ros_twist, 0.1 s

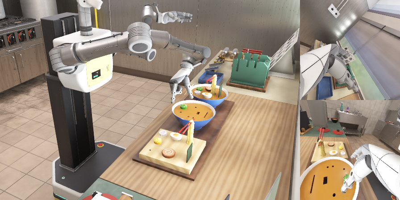R 607 2 146, 31 -25 -92, -54 -84 4, 71, tips 9 -9 133, 16 108 135, 7 47 80, -11 44 71. L 403 522 417, 99 -11 -10, -11 -99 -2, 104, tips 9 10 133, 25 -112 135, 6 -113 135, -11 -113 131. Base. Camera 1031 -1149 762, -41 79 -46, 89 46 0

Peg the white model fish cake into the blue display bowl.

right_twist: {linear: {x: -0.010, y: -0.102, z: 0.003}, angular: {x: 0.03, y: -0.08, z: 0.34}}
right_gripper: {position: 0.058}
right_thumb: {thumb_x: 0.007, thumb_y: 0.026, thumb_z: 0.001}
right_index: {index_x: 0.000, index_y: -0.036, index_z: 0.001}
right_middle: {middle_x: 0.000, middle_y: 0.000, middle_z: 0.000}
right_ring: {ring_x: 0.000, ring_y: 0.000, ring_z: 0.000}
left_twist: {linear: {x: 0.000, y: 0.000, z: 0.000}, angular: {x: 0.00, y: 0.00, z: 0.00}}
left_gripper: {position: 0.104}
left_thumb: {thumb_x: 0.000, thumb_y: 0.000, thumb_z: 0.000}
left_index: {index_x: 0.000, index_y: 0.000, index_z: 0.000}
left_middle: {middle_x: 0.000, middle_y: 0.000, middle_z: 0.000}
left_ring: {ring_x: 0.000, ring_y: 0.000, ring_z: 0.000}
cmd_vel: {linear: {x: 0.000, y: 0.000}, angular: {z: 0.00}}
